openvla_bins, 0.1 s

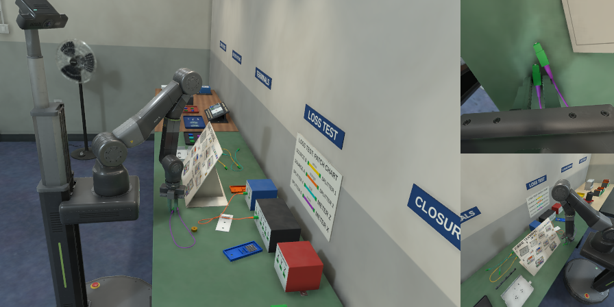R -265 258 1697, -7 92 38, 99 10 -6, 16. Base. Camera 923, 6 -92 -39

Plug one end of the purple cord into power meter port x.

128 128 129 128 128 128 37 128 128 128
